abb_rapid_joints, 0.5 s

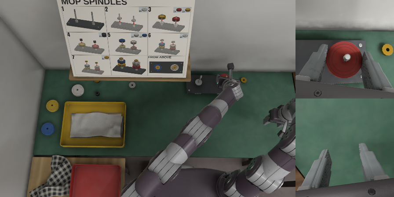R joints 42 19 4 117 0 40 -26, 319 -420 131, -1 0 -100, 26 96 0, 49. L joints -48 60 10 47 -35 35 -123, 561 -263 83, 58 -16 -80, -26 -96 0, 58. Torso joints 634. Base. Camera 79 144 1287, 32 -2 -95, -8 -100 -1
T_ROB_R: MoveAbsJ [41.6,18.9,3.7,117.4,-0.2,40.3,-26.1], vmax, fine, tool0;
T_ROB_R: g_MoveTo 49.3;
T_ROB_L: MoveAbsJ [-48.2,60.5,10.0,46.9,-34.7,35.2,-123.2], vmax, fine, tool0;
T_ROB_L: g_MoveTo 58.4;
Set_torso [634.4];
Set_base [0.0,0.0,0.0];

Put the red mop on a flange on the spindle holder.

T_ROB_L: MoveAbsJ [-48.2,61.0,10.2,46.7,-35.1,34.9,-122.8], vmax, fine, tool0;
T_ROB_L: g_MoveTo 48.4;
Set_base [0.0,-0.1,0.0];
